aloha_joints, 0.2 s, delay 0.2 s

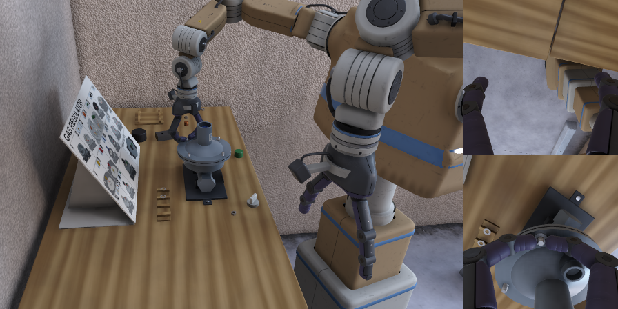R joints 107 53 -126 98 -66 7 -62, 381 -410 119, 0 -1 -100, -96 -26 0, 9, tips 0 -13 130, 0 13 130. L joints 137 31 -127 99 -75 36 -120, 398 293 321, 0 0 -100, 0 -100 0, 126, tips 0 75 146, 0 -74 147. Torso joints 549. Base. Camera 744 649 714, -38 -78 -49, -91 41 5
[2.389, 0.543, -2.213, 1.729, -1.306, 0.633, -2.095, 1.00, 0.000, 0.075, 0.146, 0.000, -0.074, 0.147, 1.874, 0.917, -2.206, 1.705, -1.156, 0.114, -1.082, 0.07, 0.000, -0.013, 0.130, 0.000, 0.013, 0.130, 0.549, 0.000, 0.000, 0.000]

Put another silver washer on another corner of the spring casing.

[2.390, 0.543, -2.213, 1.729, -1.306, 0.633, -2.095, 1.00, 0.000, 0.075, 0.146, 0.000, -0.074, 0.147, 1.874, 0.917, -2.206, 1.705, -1.156, 0.114, -1.082, 0.12, 0.000, -0.017, 0.130, 0.000, 0.017, 0.131, 0.549, 0.000, 0.000, 0.000]
